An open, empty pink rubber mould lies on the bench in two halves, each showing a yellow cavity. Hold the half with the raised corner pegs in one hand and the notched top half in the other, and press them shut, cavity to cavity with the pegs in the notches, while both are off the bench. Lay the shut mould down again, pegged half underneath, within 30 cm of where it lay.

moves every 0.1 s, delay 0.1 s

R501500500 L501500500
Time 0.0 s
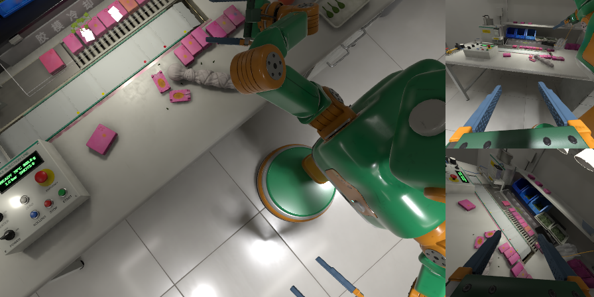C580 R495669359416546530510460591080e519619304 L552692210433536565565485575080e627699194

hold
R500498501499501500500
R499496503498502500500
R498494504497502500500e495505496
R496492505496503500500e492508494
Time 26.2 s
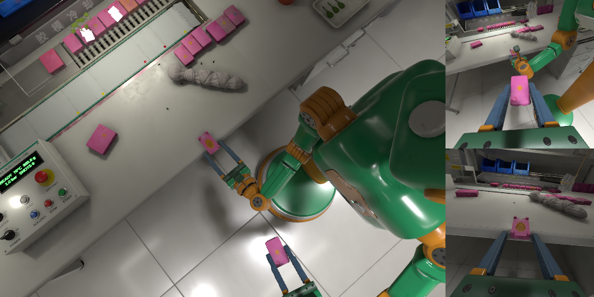C580 R494750294439531573576500565039e559712288 L539709220466557575591500542039e604694190

R501500501500500500492
hold
hold
hold
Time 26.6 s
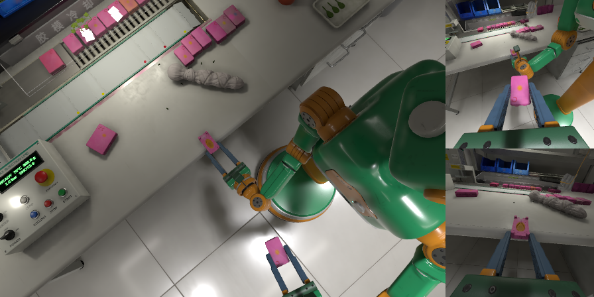C580 R494750294439531573576499565037e559712288 L539709220466557575591500542039e604694190

hold
R500500501
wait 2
R499487501
R496475497499497500500
R484474484499487501500
R472479471500476503500e497503515
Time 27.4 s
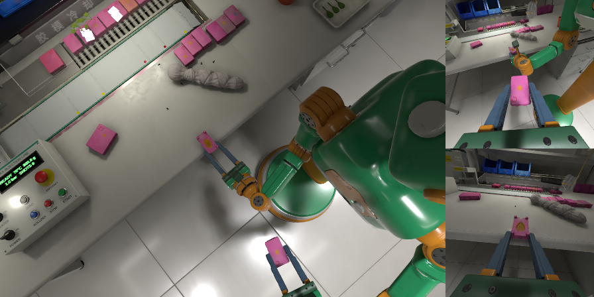C580 R491743291434532567571500570037e561712290 L539709220466557575591500542039e604694190

R466485464499469503500
R467489462498467502500
R471492464498467501500
R476493466498466501500
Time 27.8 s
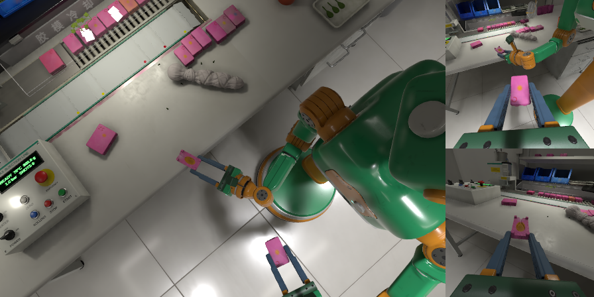C580 R477737274409532526529503596037e559713299 L539709220466557575591500542039e604694190

R482493468498466501500e487496539
R487493470498466501500
R491494473499466501500
R496495476499466501500
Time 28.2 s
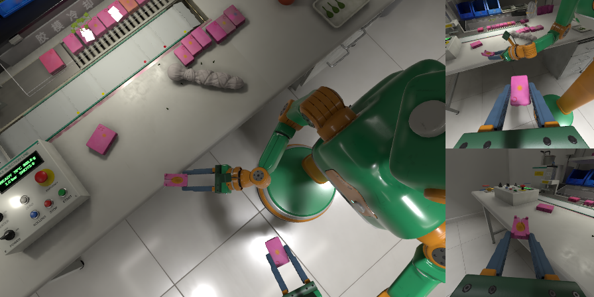C580 R472735262407531481481506598037e552711316 L539709220466557575591500542039e604694190

R502495479499466501500
R507496482500466500500 L500500502
R512497486500466500500 L497503507500501500500
R516497489500467501500 L493506514
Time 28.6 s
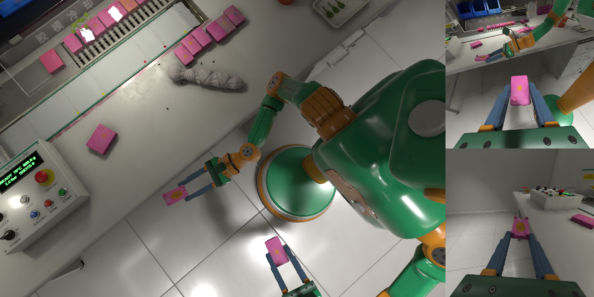C580 R474734255423531444443506582037e543700332 L538709221466557575591499541039e603694190

R521498493500467501500 L488509521500502500500
R525500496501467501500 L486511526499503500500
R530502501502466501500 L483513530499503501500
R534502504501467501500 L482514532500503501500
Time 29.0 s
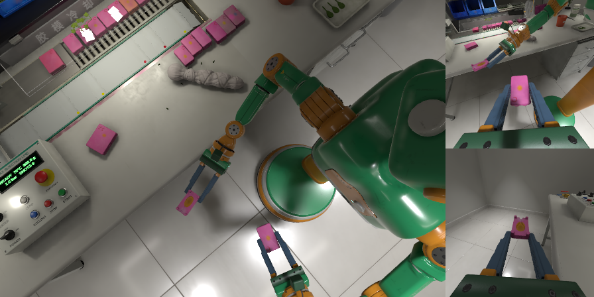C580 R484734254458531415411505546037e543695338 L532714232470558576593499537039e597696195

R539501508501467501500 L481514533500503501500
R542501511501466502500 L481514532500503501500
R545502514501466503500 L482513531500503501500
R546502516500467503500 L484512528500502500500
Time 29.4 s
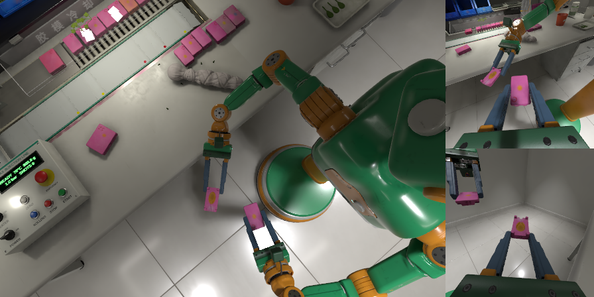C580 R501734259501532405400502500037e540693339 L523720245474557578595499532039e589697202

R540501515500472503500 L487510522499502500500
R531501512501479502500 L491507516
R519501506501488501500 L495504508500500501500
R509500502500495501500 L499501503
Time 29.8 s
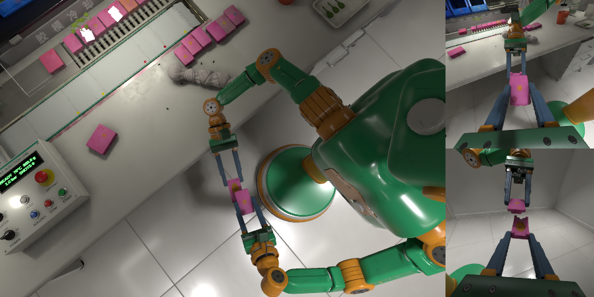C580 R513735265529533410405500470037e537691339 L519723253476558578595499530039e584697207

hold
hold
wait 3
R502499499
R502499498
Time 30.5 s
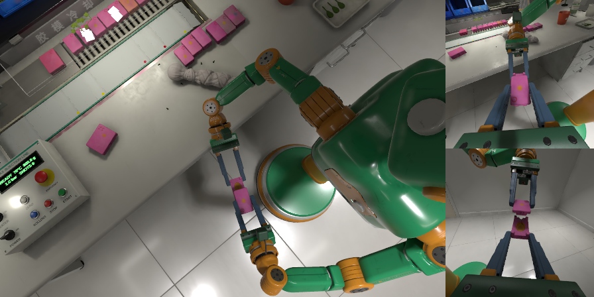C580 R514735265529533410405499469037e537691339 L518723253475557578595500530039e584697207

R501500499
hold
hold
L500502505
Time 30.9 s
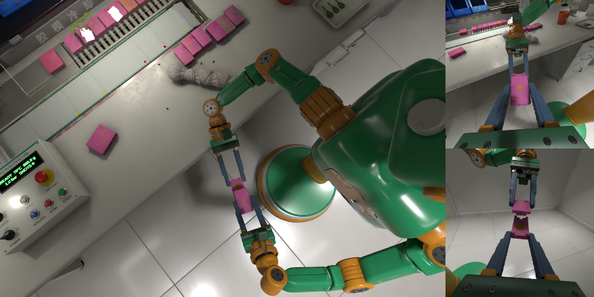C580 R514735264529533410405499469037e537692339 L518723253475557578595500530039e584697207

L498503510501501501500
L497505515
L496506517
L497507514
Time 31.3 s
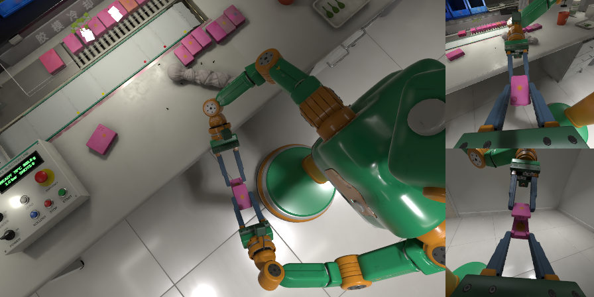C580 R514735264529533410405499469037e537692339 L517725258476556579596500529039e582697210

L498507509
L500505504501500500500
hold
hold
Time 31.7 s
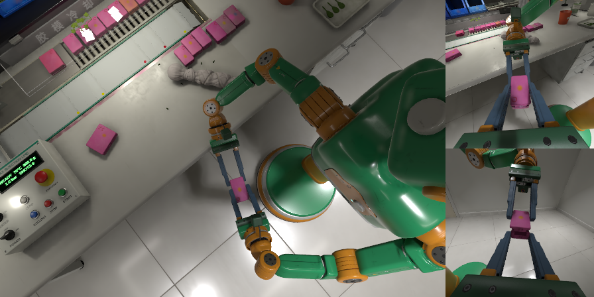C580 R514735264529533410405499469037e537692339 L516727261476556579596499529039e581697212

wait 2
L501500500
L501501500
L500502500
L501503500
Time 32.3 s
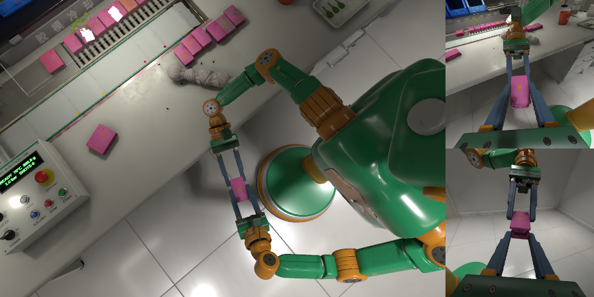C580 R514735264529533410405499469037e537692339 L516728261476556579596499529039e581697212

L501504500499500501500
L501505500
L501504500
L502504500
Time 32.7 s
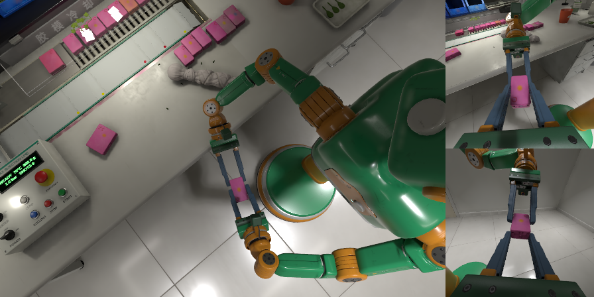C580 R514735264529533410405499469037e537692339 L515729261476556579596500529039e581697213

L502505500
hold
hold
L501503500
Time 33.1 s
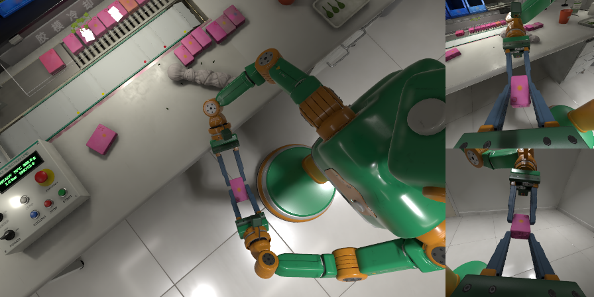C580 R514736264529534411405499469037e537692339 L515730261475555580596500529039e582698213

hold
hold
R502497499499500499517
hold
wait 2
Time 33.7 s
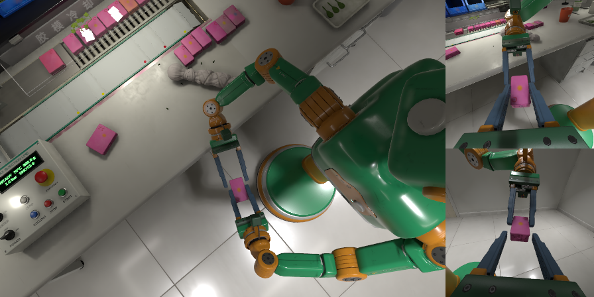C580 R514735264529533410405500469054e537691339 L515731261476556579596500529039e581698213

hold
R501499499504500502500
R501499499509501503500e494485509
R501498498513501504500
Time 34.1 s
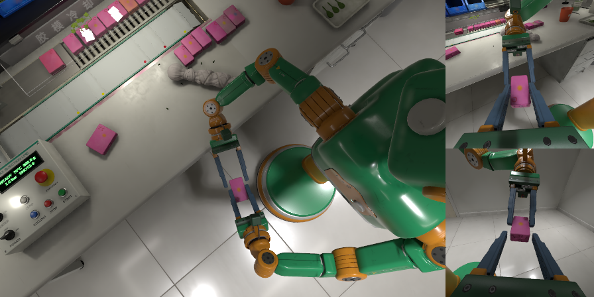C580 R514735264529537412405499469054e536689341 L515731261476556579596500529039e581698213

R501497497515501505500
R501496497514501505500
R502497498511501503500
R501498499506500502500
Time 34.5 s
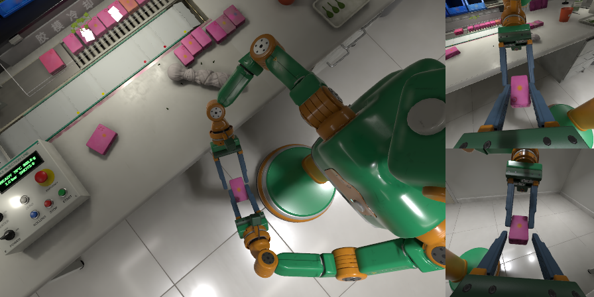C580 R513734263524556421405499470054e531678344 L515731261476556579596500529039e581698213

hold
hold
hold
R502499500500500500480
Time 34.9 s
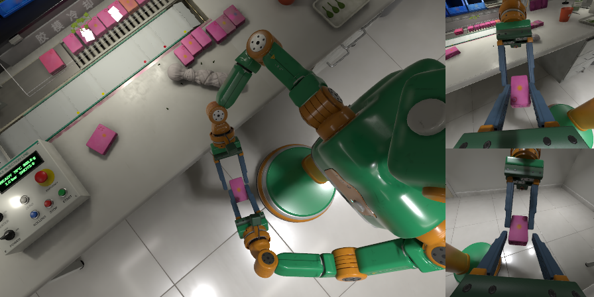C580 R513734263524559423405499470054e530677344 L515731261476556579596500529039e581698213

hold
hold
hold
hold
hold
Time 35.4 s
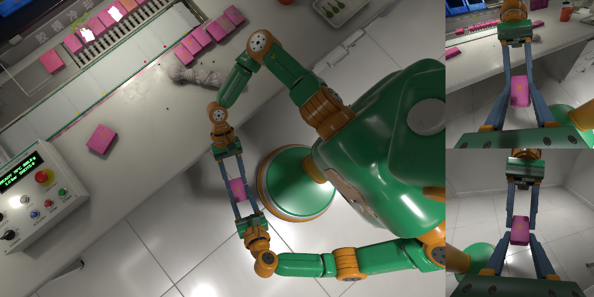C580 R514734263524559423405500470039e530677344 L515731261475556579595501530039e581698213

R500500500500501500490 L503500500500501499527
hold
hold
hold
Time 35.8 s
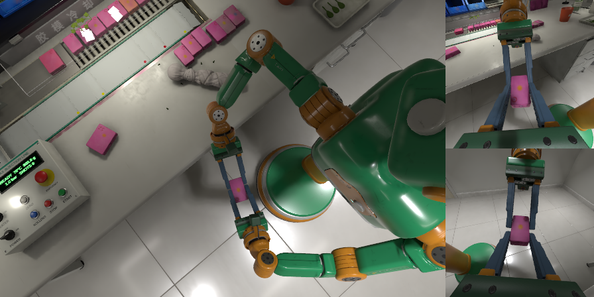C580 R514734263524559423405500470039e530677344 L515731261476556579596500529039e581697213

hold
hold
hold
hold
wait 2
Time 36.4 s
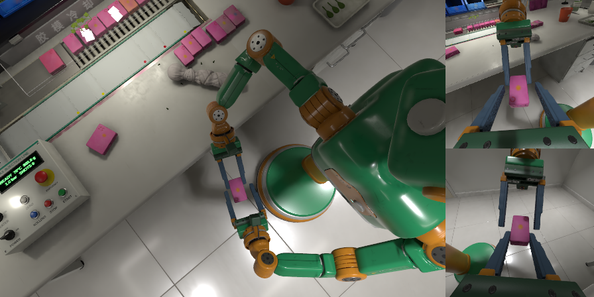C580 R513734263524559423404500470039e530677344 L516731261476557579596500529066e581697213

L502497497
L504493491
L507487483
L510482476
R498500504499502500500 L513478473
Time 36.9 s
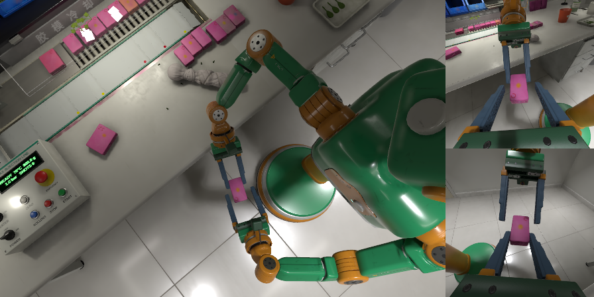C580 R513734263524559423404500470039e530677344 L517727256476557579596500529066e583697209

R491501514499506500500 L516476473
R482502526500510501500 L515478477
R476503535501514501500 L513483483501501500500
R472504540500516500500 L509489490
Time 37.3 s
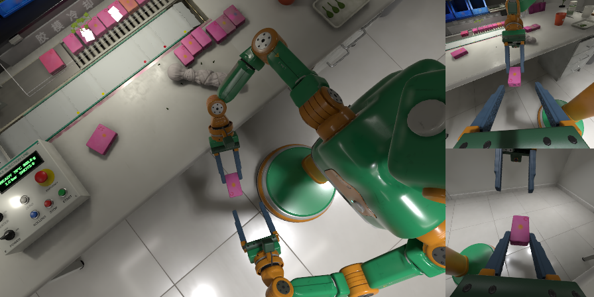C580 R508734270516558420402499480039e537678347 L523718245476557579596500529066e587696202

R470505542500517500500 L505495496
R470505542500517500500 L502499499500500500500
R470506541501517500500e510508499
R470505541501517500500
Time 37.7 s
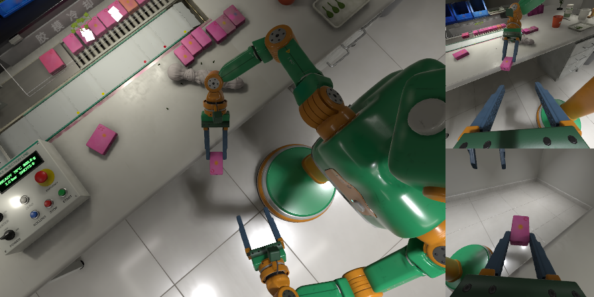C580 R495736288496557418400500504039e543681348 L524716244476556579596500529066e588696201

R470505542501517500500
R470506542500517500500
R471507542500517500500
R476511534501515500500
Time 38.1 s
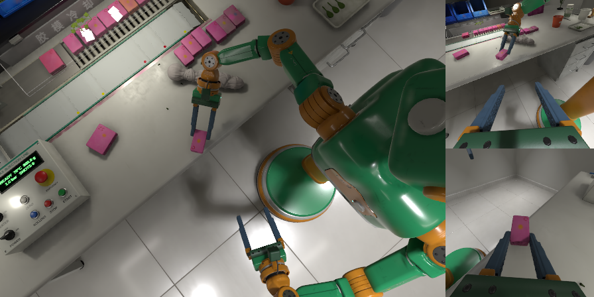C580 R482738305478557421404501528039e541684346 L524716244476556579596500529066e588695201

R486517520501509500500
R494516508501504500500
R498509503
R501502501
